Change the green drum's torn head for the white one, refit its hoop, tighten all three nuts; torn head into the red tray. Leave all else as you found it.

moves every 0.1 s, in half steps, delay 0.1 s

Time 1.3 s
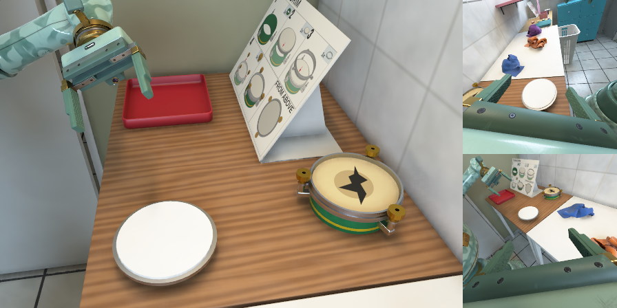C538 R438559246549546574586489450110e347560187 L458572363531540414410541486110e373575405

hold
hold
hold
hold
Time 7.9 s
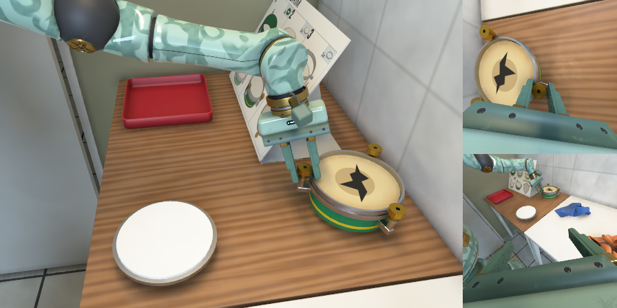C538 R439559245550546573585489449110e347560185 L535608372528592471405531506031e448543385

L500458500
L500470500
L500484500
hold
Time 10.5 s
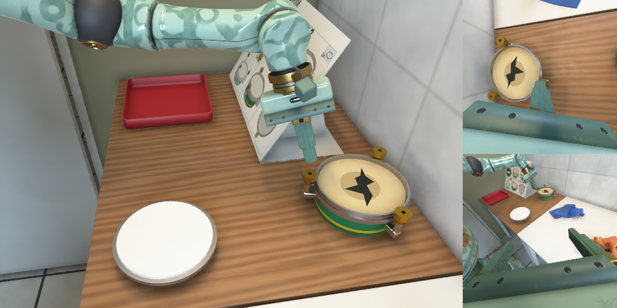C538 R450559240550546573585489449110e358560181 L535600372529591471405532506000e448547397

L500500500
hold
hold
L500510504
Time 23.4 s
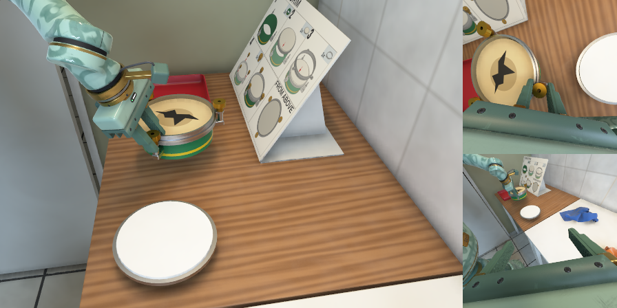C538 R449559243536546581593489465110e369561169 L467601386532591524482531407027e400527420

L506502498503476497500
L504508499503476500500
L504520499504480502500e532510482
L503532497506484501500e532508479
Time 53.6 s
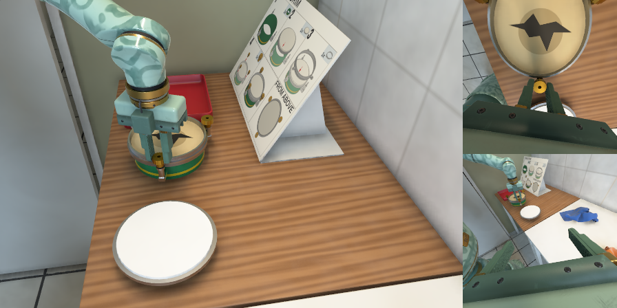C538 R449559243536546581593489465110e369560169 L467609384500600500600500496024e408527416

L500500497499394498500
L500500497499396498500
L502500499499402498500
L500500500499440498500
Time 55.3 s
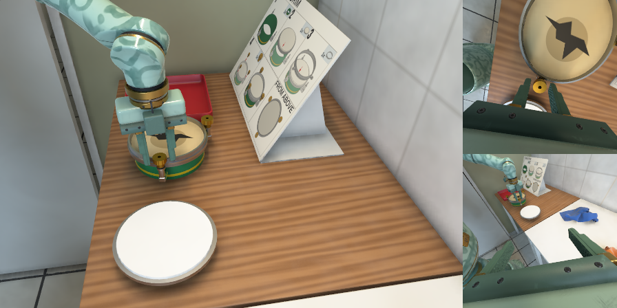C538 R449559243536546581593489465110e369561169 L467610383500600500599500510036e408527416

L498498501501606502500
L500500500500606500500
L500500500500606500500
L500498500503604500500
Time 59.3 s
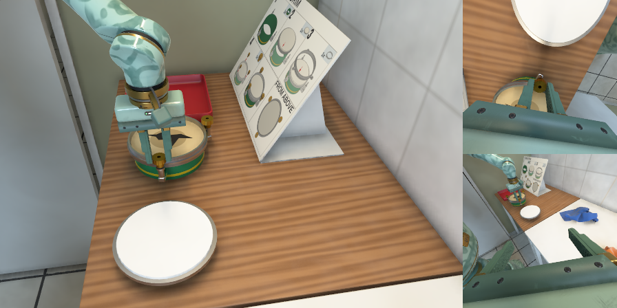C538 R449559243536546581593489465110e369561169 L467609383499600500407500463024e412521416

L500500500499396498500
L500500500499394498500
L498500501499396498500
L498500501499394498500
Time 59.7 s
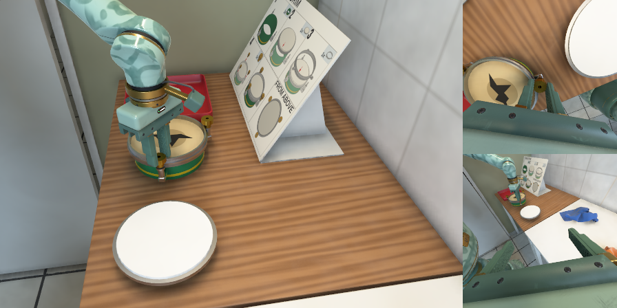C538 R449559243536546581593489465110e369561169 L467609383500600500462500408024e411523416

L499500498499394498500
L499500498499392498500
L499500498499394498500
L499500498499394498500e497504500
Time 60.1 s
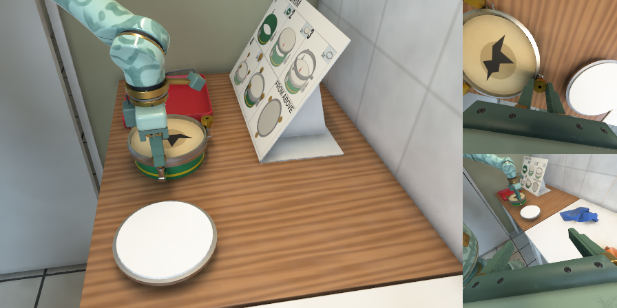C538 R449559243536546581593489465110e369561169 L467609383500600500540500409024e409525416

L499500498499394498500
L499500498499394498500
L499500498499396498500
L500500500497392497500
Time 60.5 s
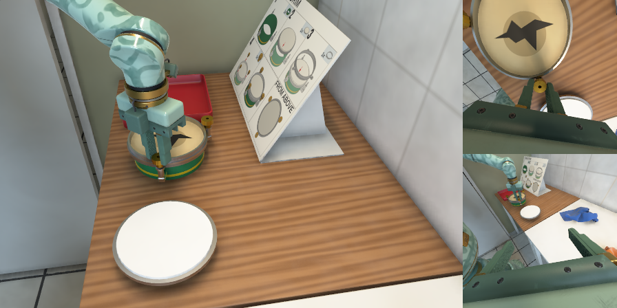C538 R449559243536546581593489465110e369560169 L467609383500600501594501466024e409527416

L500500500497394497500
L500500500497396500500
L500500500497394500500e500504500
L499500498499394498500
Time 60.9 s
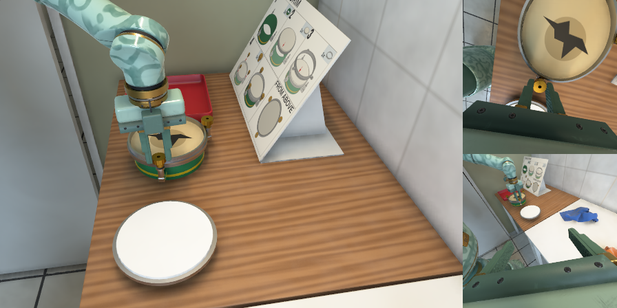C538 R449559243536546581593489465110e369560169 L467609383500600500589500545024e408528416

L502496499499420498500
L502492499500462500500
L500484500500490500500
L500478500
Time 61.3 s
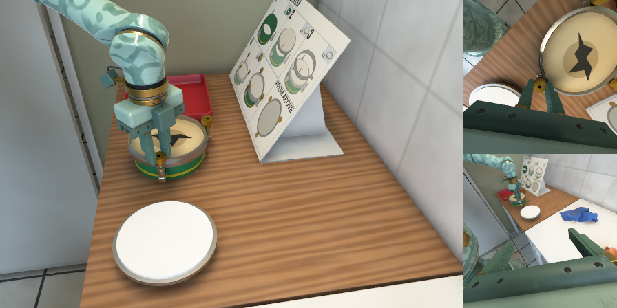C538 R449559243536546581593489465110e369561169 L467607383500600500567500574024e407529417

L498474501
L499474498
L499480498
hold
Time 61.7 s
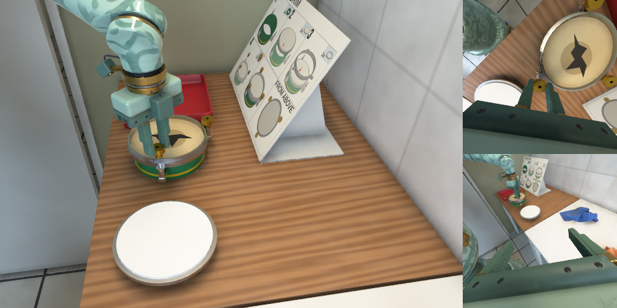C538 R449559243536546581593489465110e369561169 L467602383500600500567500574024e406527418

hold
hold
L497500497500526500500
L494500492500552500500
L491500489501570502500
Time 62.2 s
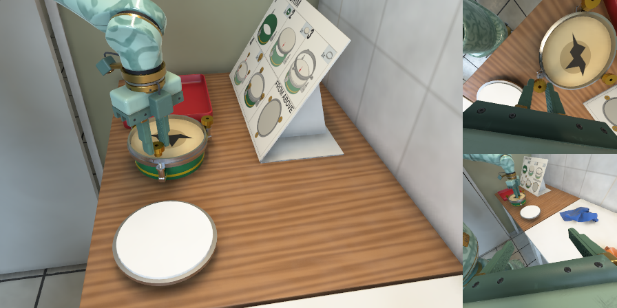C538 R449559243536546581593489465110e369561169 L466602383500600500577500564024e406526418

L490500488501584502500
L490502488500590500500
L488502489500590500500
L488500489501590502500
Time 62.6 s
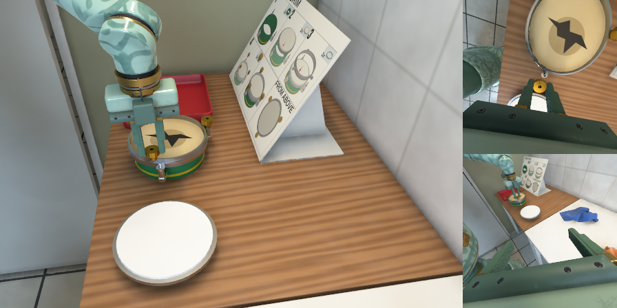C538 R449559243536546581593489465110e369561169 L464603380500600500600500506024e406525418

L490500488501588502500
L489502486500590500500e503490500
L490502488500590500500e503488500
L490504488500590500500e504492499
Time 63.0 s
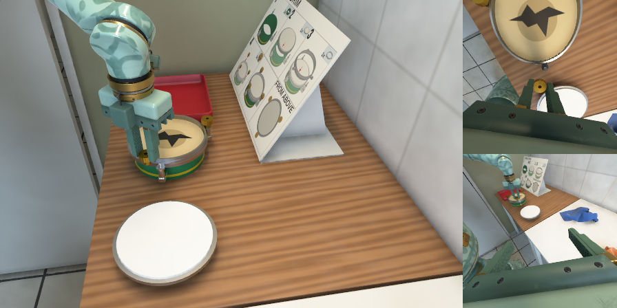C538 R449559243536546581593489465110e369560169 L462603378500600500581500442024e407523418

L489506486500588500500
L487512485500582500500
L486522486500568500500
L487546487500540500500
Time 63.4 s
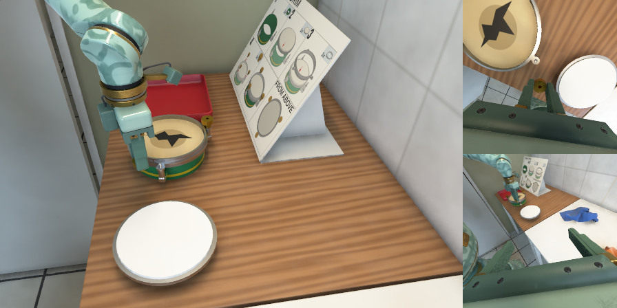C538 R449559243536546581593489465110e369560169 L459606374500600500530500405024e408523417

L491566489
L495570494502502499500
L499560498
L498538501
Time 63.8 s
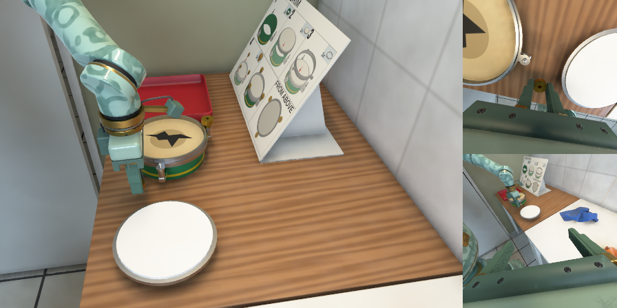C538 R449559243536546581593489465110e369560169 L458619373500600500519500402024e411530414

L498518501
L500506500
hold
hold
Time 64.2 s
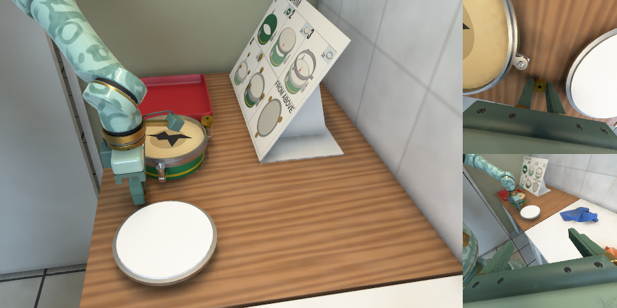C538 R449559243536546581593488465110e369560169 L458623373500600500519500402024e411531414

L500500500
hold
hold
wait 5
L500500500500500500512
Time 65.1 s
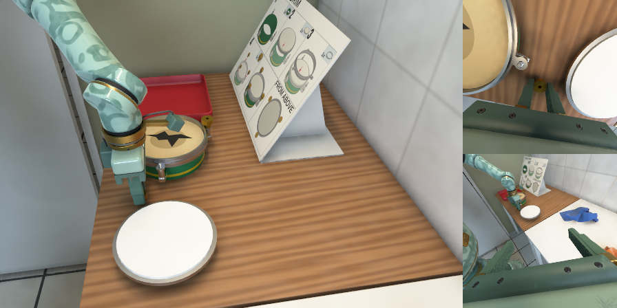C538 R449559243536546581593489465110e369560169 L458623373500600500519500402024e411531414

hold
hold
hold
hold
L500490500
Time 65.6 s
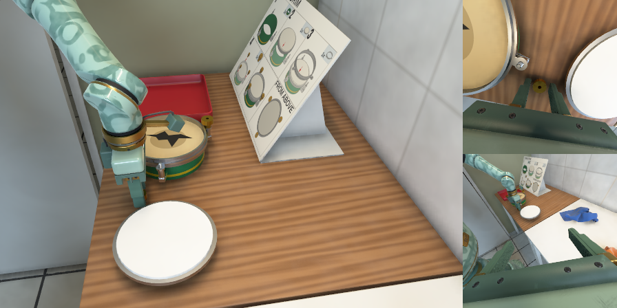C538 R449559243536546581593489465110e369560169 L458623373500600500519500402036e411531414

L500480500500502500500
L500464500500526500500
L499448498500560500500
L498438504501582502500
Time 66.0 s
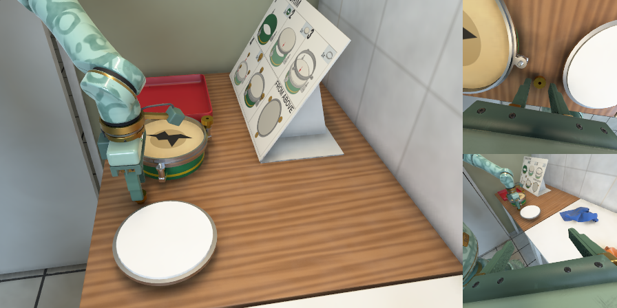C538 R449559243536546581593489465110e369560169 L458615373501600500497500400036e410527416

L496434511501590502500
L493448529501590502500
L488464551501592502500
L483480568501590502500
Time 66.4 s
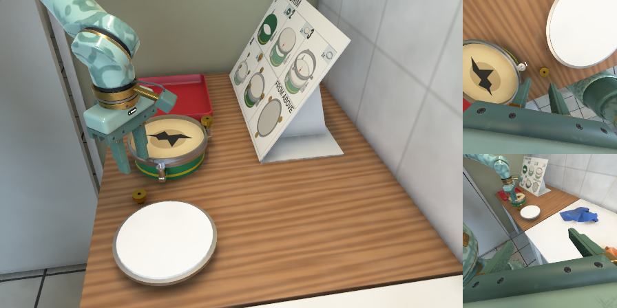C538 R449559243536546581593489465110e369560169 L456604379501600500434501425036e404520420

L483488574501592502500
L483494574501592502500
L484494572501590502500
L481494575501590502500
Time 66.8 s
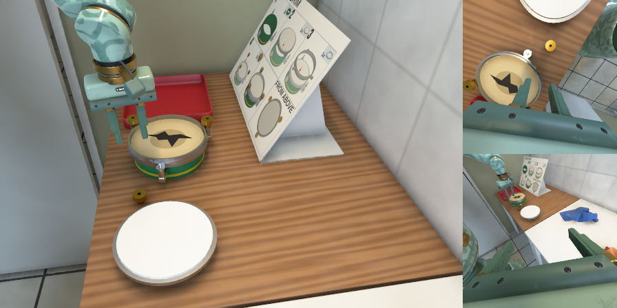C538 R449559243536546581593489465110e369560169 L453602395500600500401500484036e394516424

L480494573501590502500
L481494572501590502500
L483494574501592502500
L485496564501582502500
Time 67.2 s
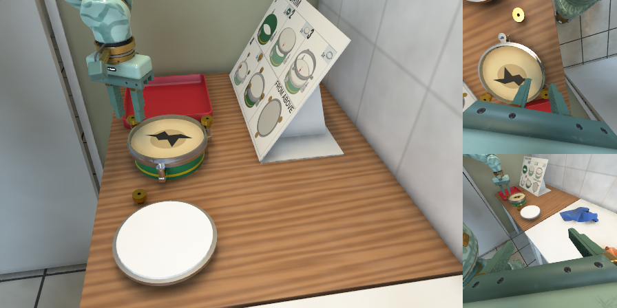C538 R449559243536546581593489465110e369560169 L449601411500600500413500550036e386513426

L488496551503564500500
L493496532503540500500
L496498514500518500500
L500500503500504500500
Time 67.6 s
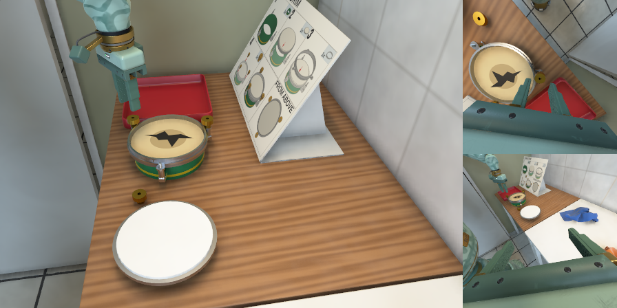C538 R449559243536546581593489465110e369560169 L447600419500600500434500575036e383513427

L500500500
hold
hold
L500514500
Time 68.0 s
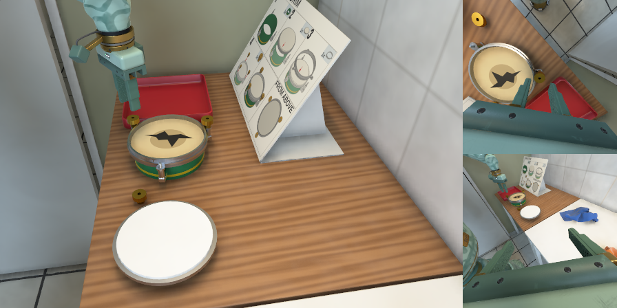C538 R449559243536546581593489465110e369560169 L447601419500600500434500575036e383513427

L500530500
L500538500
L500538500
L500528500
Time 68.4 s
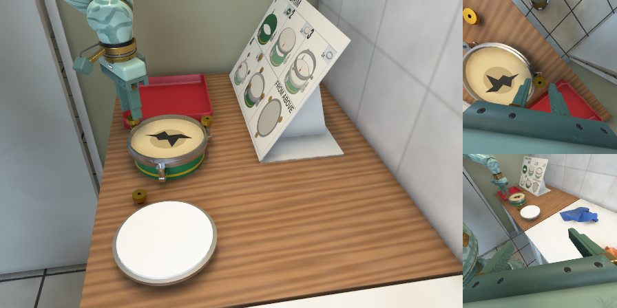C538 R449559243536546581593489465110e369560169 L447608419500600500434500575036e387515426

L500516500
L500508500
hold
hold
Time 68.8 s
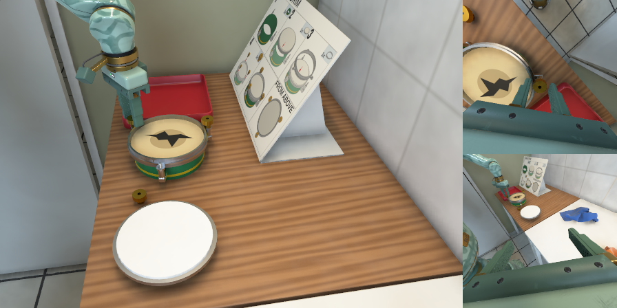C538 R449559243536546581593489465110e369560169 L447611419500600500434500575036e388515426

hold
L500498500500500500479
hold
hold
hold
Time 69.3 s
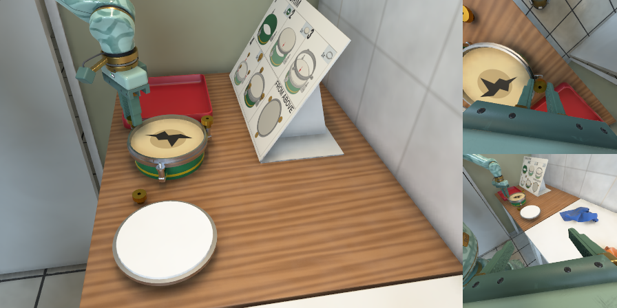C538 R449559243536546581593489465110e369560169 L447611419500600500434500575024e388515426

L500498500500476500500
L500498500500434500500
L500498500499404498500
L500498500499394498500
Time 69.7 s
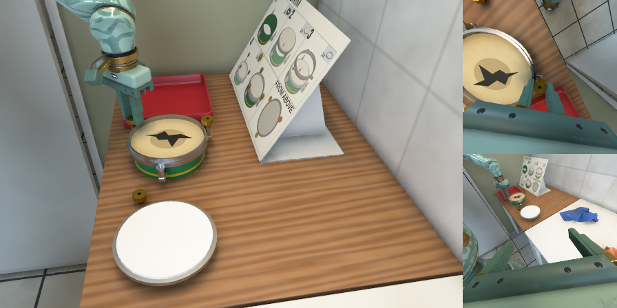C538 R449559243536546581593489465110e369560169 L447611419500600500409500541024e388516426

L500498500499394498500
L500498500499394498500
L499498498500394497500e504494502
L500498500500396497500
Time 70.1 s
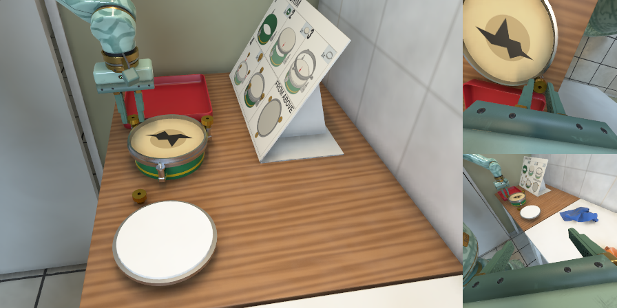C538 R449559243536546581593489465110e369560169 L447611419499600500407499462024e388515426

L500498500500394497500
L499498498499394498500
L500498500500396497500
L500498500500394497500
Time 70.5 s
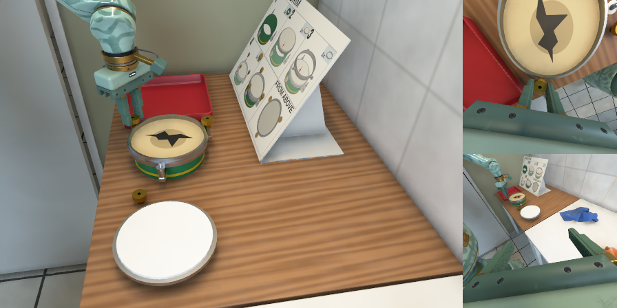C538 R449559243536546581593489465110e369560169 L447611419499600500463500407024e388515426

L500498500500394497500
L500498500500394497500
L500498500499394498500
L500498500499394498500
